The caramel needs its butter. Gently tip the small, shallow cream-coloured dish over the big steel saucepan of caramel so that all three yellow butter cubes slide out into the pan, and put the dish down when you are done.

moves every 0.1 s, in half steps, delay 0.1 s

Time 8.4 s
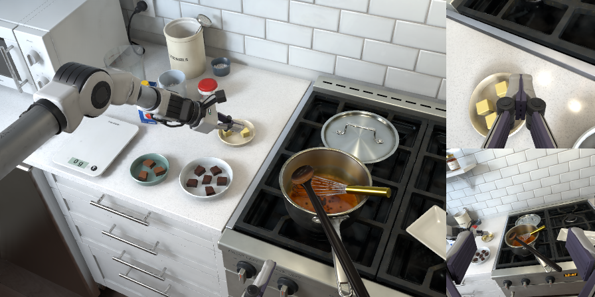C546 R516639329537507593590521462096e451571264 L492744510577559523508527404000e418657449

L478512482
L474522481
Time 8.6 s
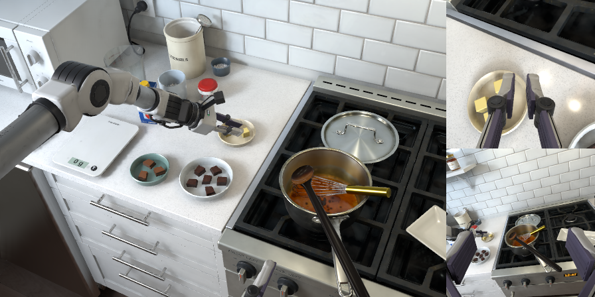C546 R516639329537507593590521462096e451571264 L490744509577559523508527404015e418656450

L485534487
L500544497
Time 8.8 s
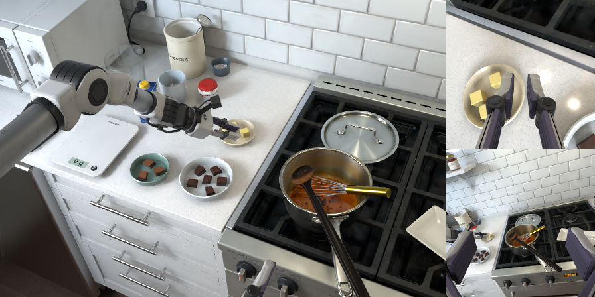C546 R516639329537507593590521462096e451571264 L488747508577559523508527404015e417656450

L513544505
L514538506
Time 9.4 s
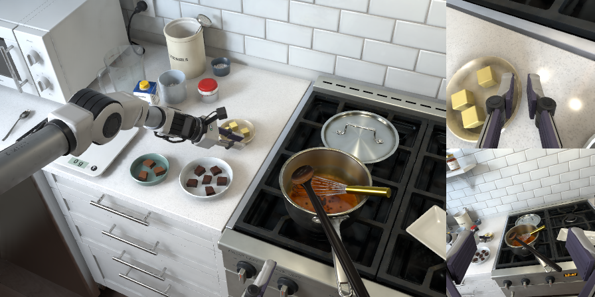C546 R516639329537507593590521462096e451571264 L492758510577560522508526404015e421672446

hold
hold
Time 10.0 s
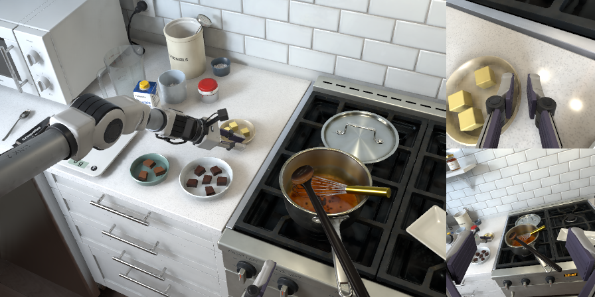C546 R516639329537507593590521462096e451571264 L492759510577559523508526404015e421675445

hold
hold
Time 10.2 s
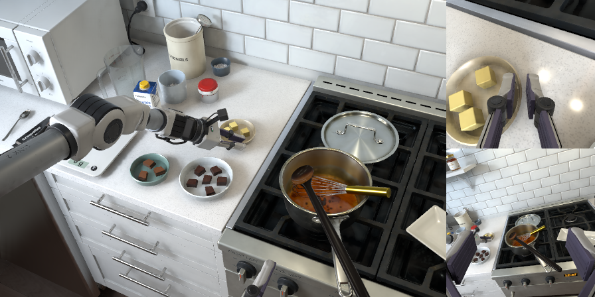C546 R516639329537507593590521462096e451571264 L492759510578559523508527404004e421675445

hold
hold
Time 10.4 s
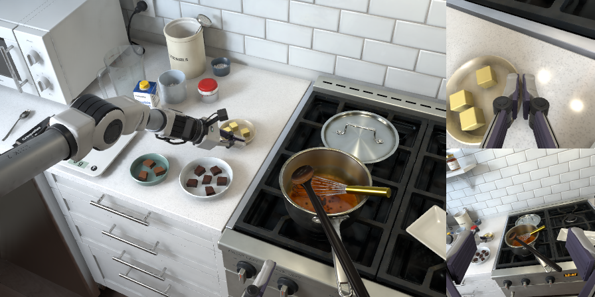C546 R516639329537507593590521462096e451571264 L492759510577559523508527404004e421675445

hold
L497490494
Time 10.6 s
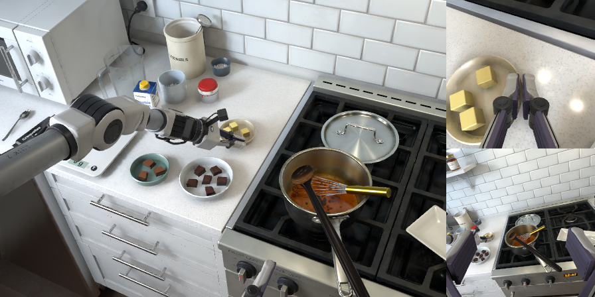C546 R516639329537507593590521462096e451571264 L492759510577559523508527404003e421675445

L497482494
L499466496
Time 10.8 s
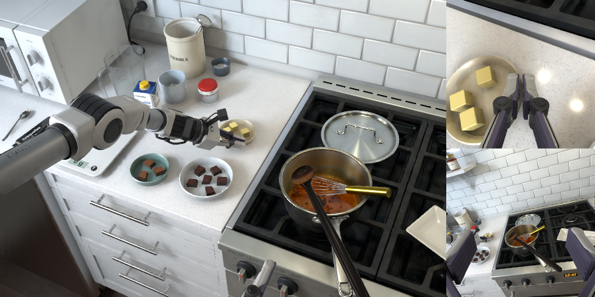C546 R516639329537507593590521462096e451571264 L492759510578559523508527404003e421675445

L497454497
L497440494
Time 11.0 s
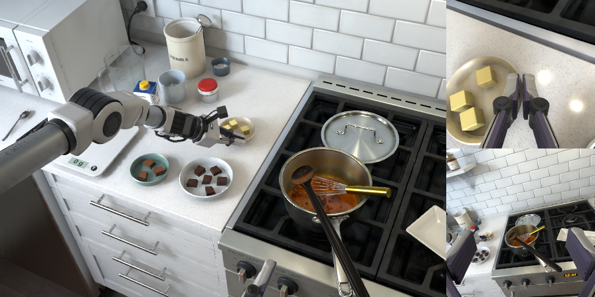C546 R516639329537507593590521462096e451571264 L492756510577559523508527404004e421671446

L497436494
L497446494
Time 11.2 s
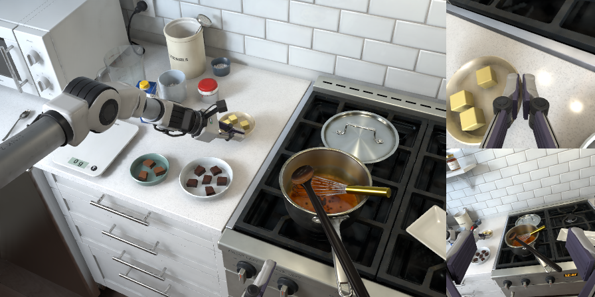C546 R516639329537507593590521462096e451571264 L492750510578559523508527404004e420665447

L499462496
L497480497
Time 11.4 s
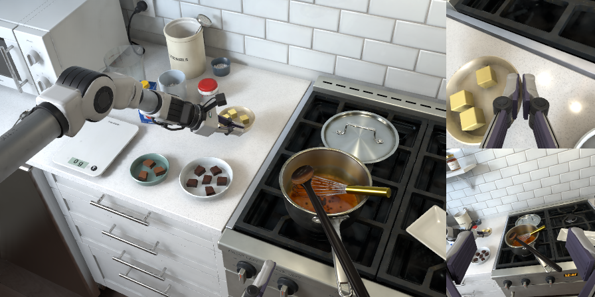C546 R516639329537507593590521462096e451571264 L492745510577559523508527404004e419659449

L497490497
hold
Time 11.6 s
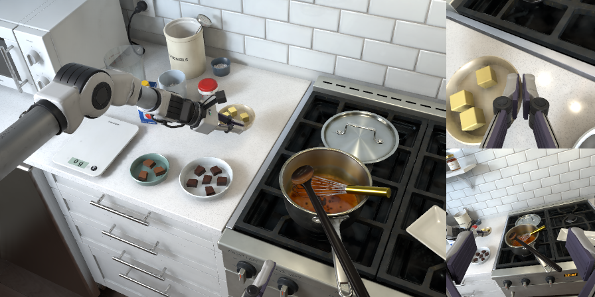C546 R516639329537507593590521462096e451571264 L492744510577559523508527404004e419657449

hold
hold
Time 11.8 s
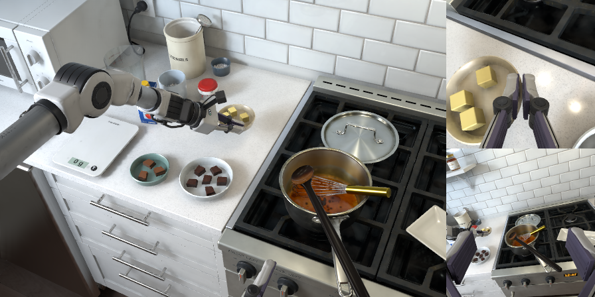C546 R516639329537507593590521462096e451571264 L492744510577559523508527404004e418657449

L500482494
L505466487
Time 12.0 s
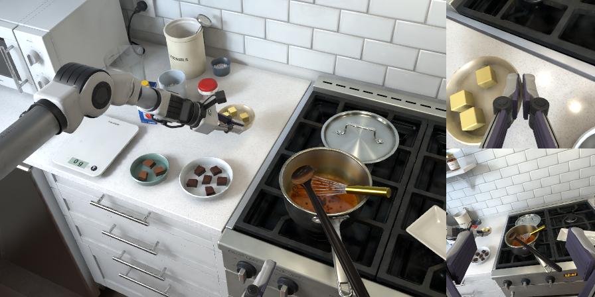C546 R516639329537507593590521462096e451571264 L492744510577559523508527404004e418657449

L513442476
L522422462500502500500
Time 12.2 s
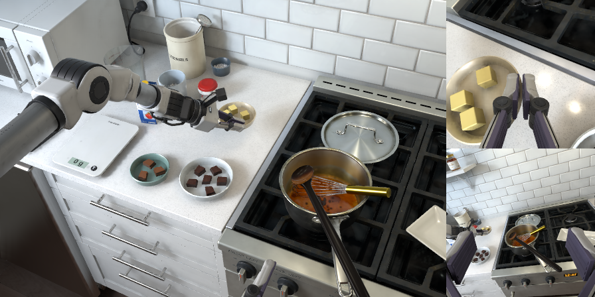C546 R516639329537507593590521462096e451571264 L493739509577559523508527404004e418651450

L535410447500504500500
L544410433501506501500
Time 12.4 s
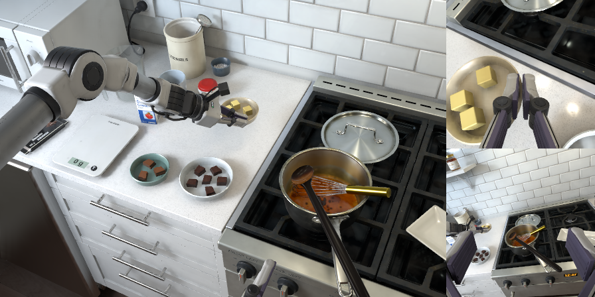C546 R516639329537507593590521462096e451571264 L496731505578559523508527404004e417643449

L555420421500508500500
L559434414500510500500
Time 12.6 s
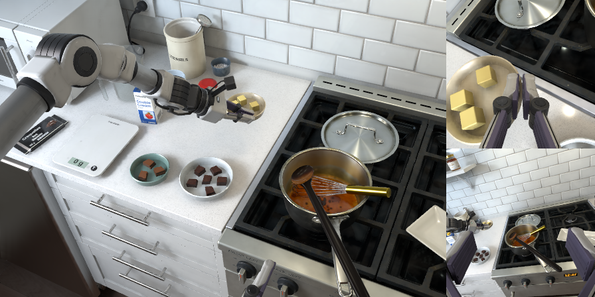C546 R516639329537507593590521462096e451571264 L502723498578559521506527404004e417635448

L563446407500510500500
L564456404500510500500
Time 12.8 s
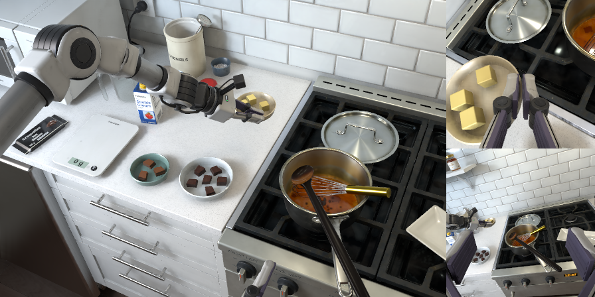C546 R516639329537507593590521462096e451571264 L506719491578559519503527404004e418633446

L565466403500510500500
L566472401501510499500
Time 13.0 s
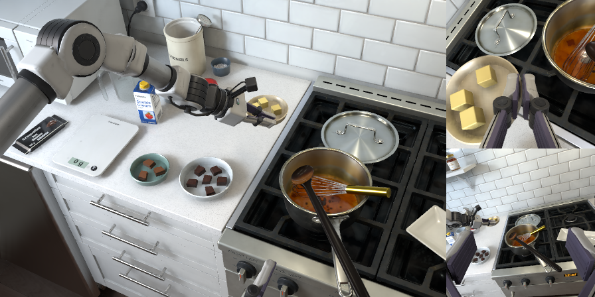C546 R516639329537507593590521462096e451571264 L513715483579560517500527404004e422628442

L568480400501510499500
L568488400501510499500
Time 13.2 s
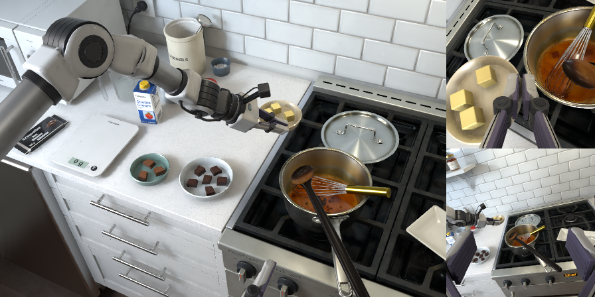C546 R516639329537507593590521462096e451571264 L520713473579559514497527404003e427625437

L568496400500508500500
L569500402499508499500
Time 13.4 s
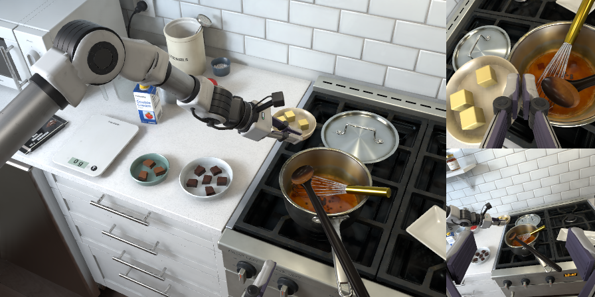C546 R516639329537507593590521462096e451571265 L527712464580559512494527404003e433624432

L571500403496506498500
L569500407492502497500
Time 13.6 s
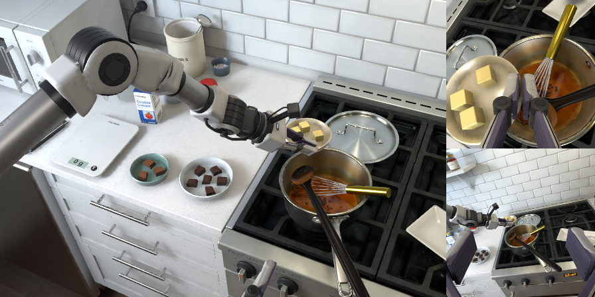C546 R516639329537507592590521462096e451571265 L534713455580559510492526404003e440624425

L567494417482496495500
L561484434471490492500
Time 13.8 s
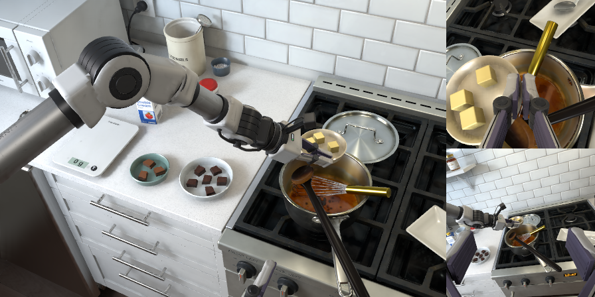C546 R516639329537507592590521462096e451571265 L542713446580559508492523403003e445625418

L552478451463488490500
L543476467463486490500
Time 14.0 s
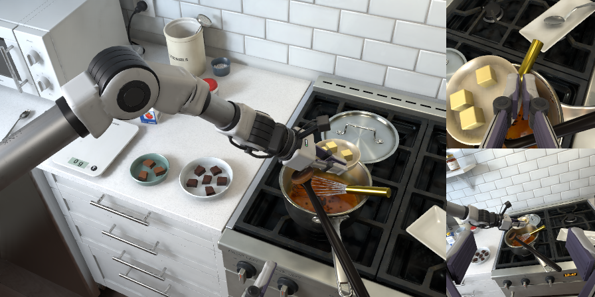C546 R516639329537507593590521462096e451571265 L548712440581558504496512401003e449627414

L533478480462484489500
L526478489464484488500
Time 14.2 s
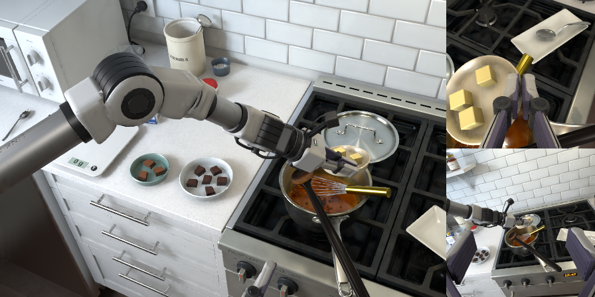C546 R516639329537507593590521462096e451571265 L552710437583556501501499400003e451628411

L514482503465484486500
L507484513465486486500
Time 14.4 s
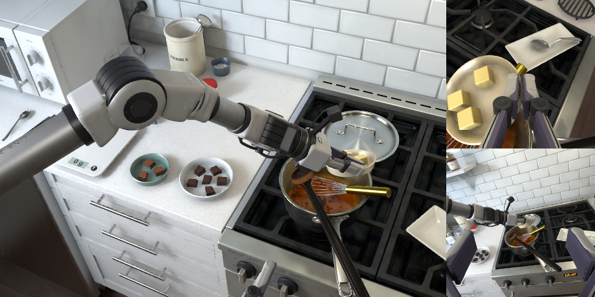C546 R516639329537507593590521462096e451571265 L555708437586552498508484402003e452631411

L499490520464486485500
L497492523464486485500
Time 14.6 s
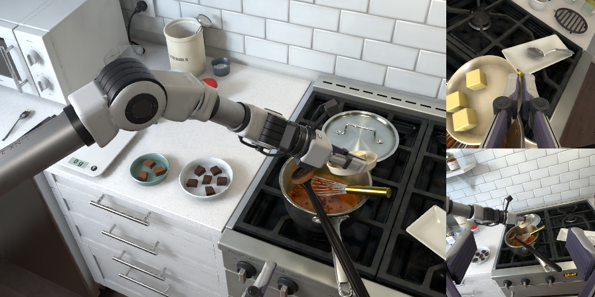C546 R516639329537507593590521462096e451571265 L556707438587548496510474404003e451632412

L494494525465486483500
L494494525465486483500
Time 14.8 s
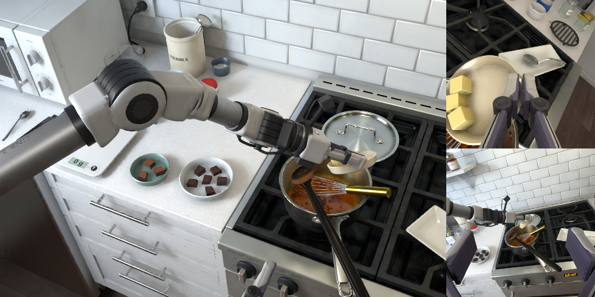C546 R516639329537507593590521462096e451571265 L556707441590543495513462408003e451634414

L492496524464488482500
L489496527465488481500
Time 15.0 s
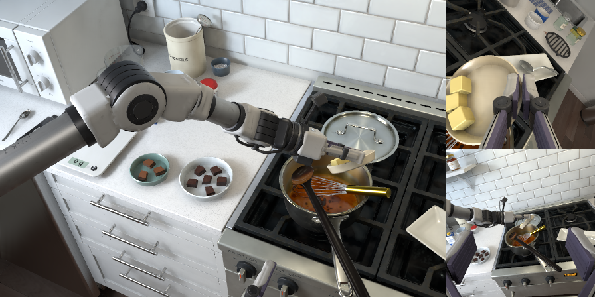C546 R516639329537507593590521462096e451571265 L555706444593536494515447416003e450637417

L487500526465490481500
L485498528467490479500
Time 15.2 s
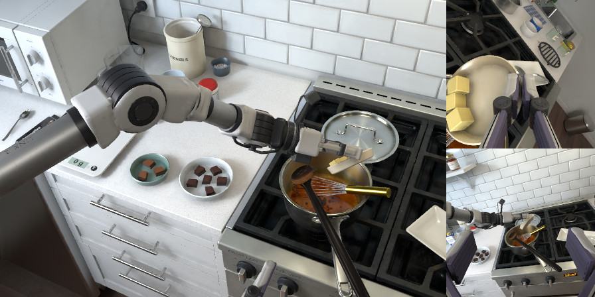C546 R516639329537507593590521462096e451571265 L555706446595530494514439422003e449639419

L482498528465492478500
L482496528465492478500
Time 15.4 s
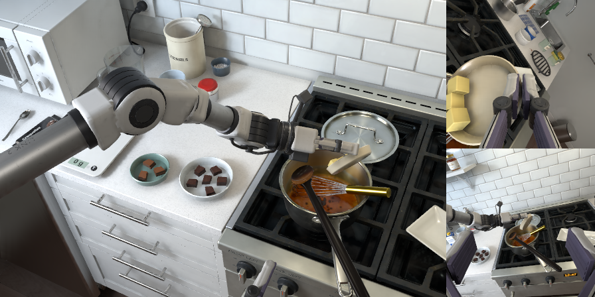C546 R516639329537507593590521462096e451571265 L553707450598521493511427432003e448644422

L481498526468494481500
L481496524471496481500
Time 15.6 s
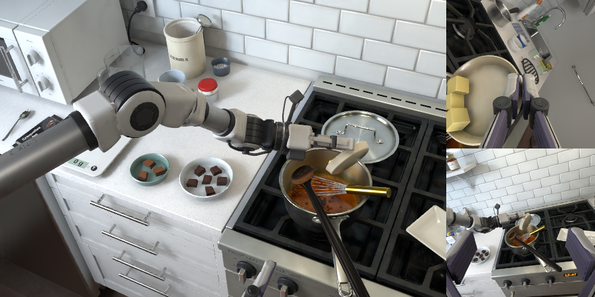C546 R516639329537507593590521462096e451571265 L551707453599514493507419441003e447647423

L479494525471496481500
L479496525471498481500
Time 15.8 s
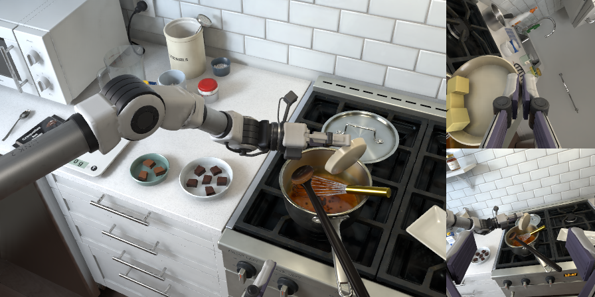C546 R516639329537507593590521462096e451571265 L550707456600507494503414450003e447650425

L479496525469498479500
L478498523469500479500
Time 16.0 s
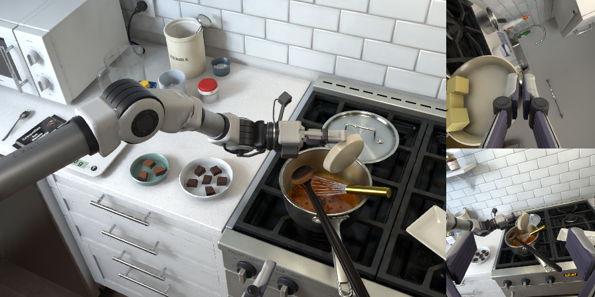C546 R516639329537507593590521462096e451571265 L548706458600501493498410456003e446652426

L481498524471498481500
L484500521475500482500
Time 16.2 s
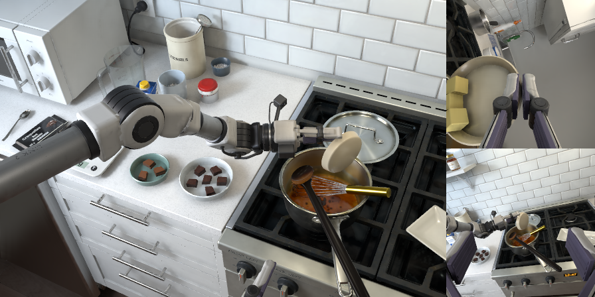C546 R516639329537507593590521462096e451571265 L546707461600492494491406469003e445659427

L487500512482500487500
L490500507489500491500
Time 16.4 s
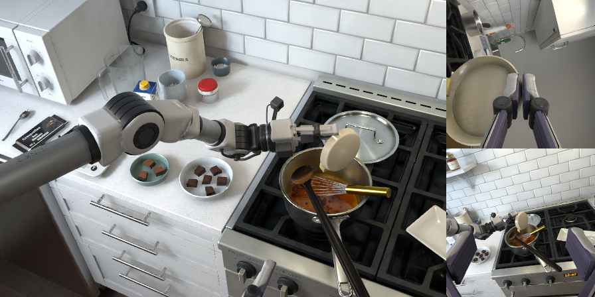C546 R516639329537507593590521462096e451571265 L545707463599488495487404474003e445661427

L493496501
L496496498499498499500
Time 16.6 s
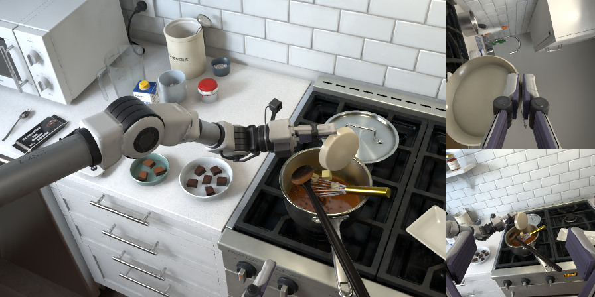C546 R516639329537507593590521462096e451571265 L545707464599485495485404477003e444664427

hold
L497496494
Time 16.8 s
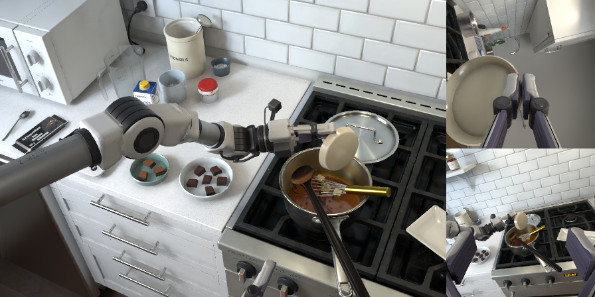C546 R516639329537507593590521462096e451571265 L545707464599485496485404477003e444664427

hold
hold
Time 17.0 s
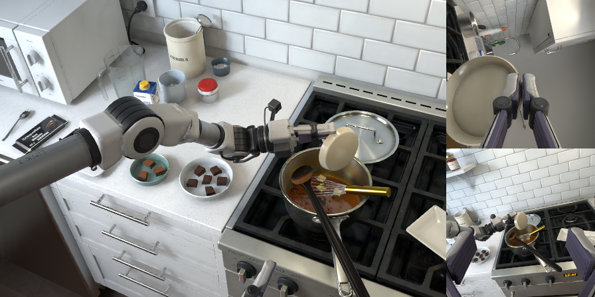C546 R516639329537507593590521462096e451571265 L545707464599485496485404477003e444664427

hold
hold
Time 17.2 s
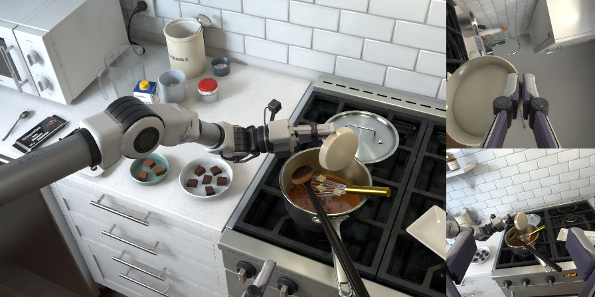C546 R516639329537507593590521462096e451571265 L545707464599485496485404477003e444664427

hold
hold
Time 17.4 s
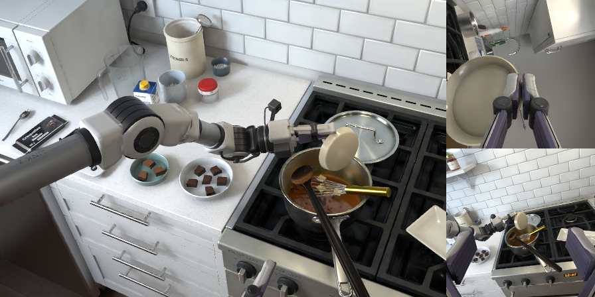C546 R516639329537507593590521462096e451571265 L545707464599485496485404477003e444664427

hold
hold
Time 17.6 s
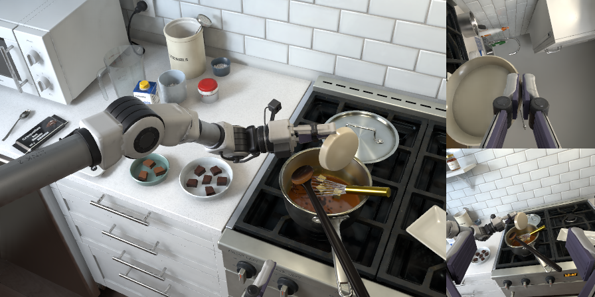C546 R516639329537507593590521462096e451571265 L545707464599485496485404477003e444663427

L494492500506500503500
L490490501514500509500
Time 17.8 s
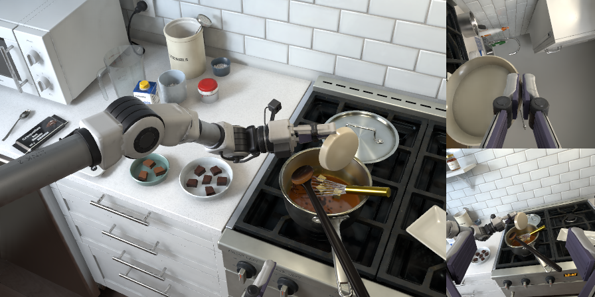C546 R516639329537507593590521462096e451571265 L544707464599486496485404476003e444663428

L481484509529500519500
L470482518542502527500
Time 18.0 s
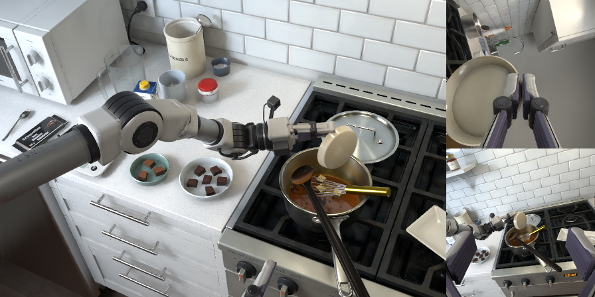C546 R516639329537507593590521462096e451571265 L544707464599490495489405472003e444661428

L458484531553504533500
L449492540558506536500
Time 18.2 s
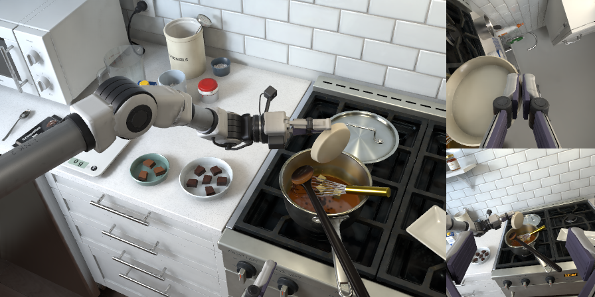C546 R516639329537507593590521462096e451571265 L540705468600503494500412453003e440650433

L442502546561508539500
L436510552561508539500
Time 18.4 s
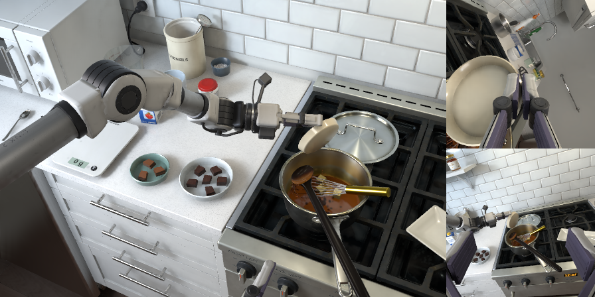C546 R516639329537507593590521462096e451571265 L536705471599513494507420440003e438647434

L429520556561510536500
L426530559561512533500
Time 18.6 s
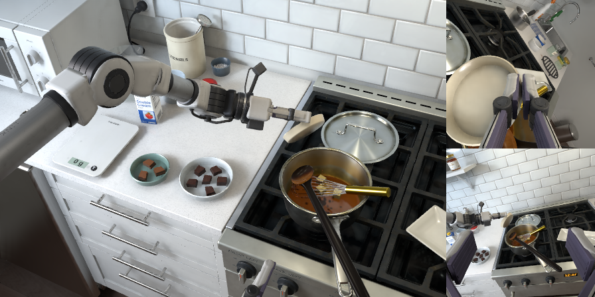C546 R516639329537507593590521462096e451571265 L530706476596527495514435425003e433641438

L420540561561514533500
L419546563560512531500
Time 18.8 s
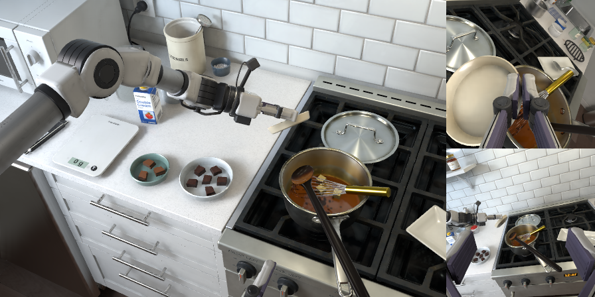C546 R516639329537507593590521462096e451571264 L523710483592538498517454413003e428639441

L415554564560512529500
L416562563560514526500
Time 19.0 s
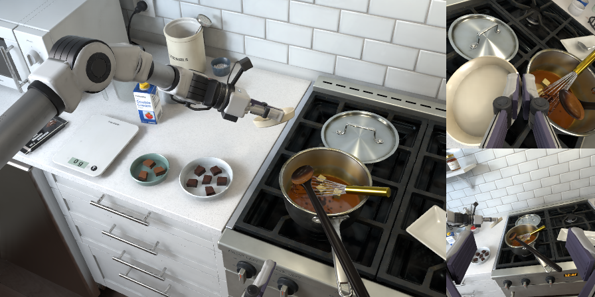C546 R516639329537507593590521462096e451571264 L515715489588548503517474405003e424638444

L420572561559514524500
L423584561557512523500
